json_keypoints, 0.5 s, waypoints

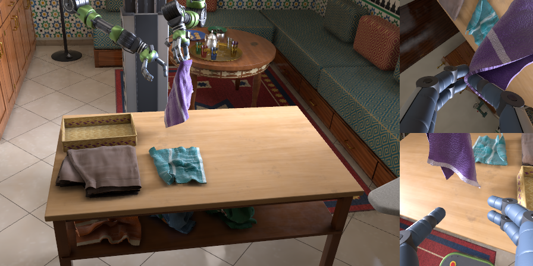R 326 -8 197, 76 25 -60, 29 -96 -3, 59, tips 0 -39 146, 12 38 147, -12 37 146. L 496 63 341, 82 -18 -54, -27 71 -65, 0, tips 0 10 146, 12 -5 148, -12 -6 147. Base. Camera 2193 -341 1036, -82 25 -52, 26 97 5
{"right": {"points": [234.0, -37.5, 268.3, 314.2, 30.2, 198.0, 337.1, -45.5, 195.7], "thumb": [0.0, -38.6, 145.5], "index": [11.5, 37.7, 146.6], "middle": [-11.5, 37.4, 146.4]}, "left": {"points": [397.4, 84.4, 405.6, 493.3, 70.0, 334.3, 498.8, 55.9, 347.3], "thumb": [0.0, 9.6, 146.1], "index": [11.5, -4.6, 148.1], "middle": [-11.5, -6.4, 147.1]}, "base": [0.0, 0.0, 0.000]}

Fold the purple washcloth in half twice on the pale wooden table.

{"right": {"points": [238.8, -70.7, 266.7, 310.9, 8.9, 200.0, 344.8, -62.6, 198.4], "thumb": [0.0, -38.7, 145.5], "index": [11.5, 38.5, 146.6], "middle": [-11.5, 37.5, 146.4]}, "left": {"points": [397.4, 90.1, 408.4, 490.6, 75.6, 333.6, 499.7, 66.9, 349.2], "thumb": [0.0, 0.6, 142.5], "index": [11.5, 3.4, 144.4], "middle": [-11.5, -0.4, 144.6]}}
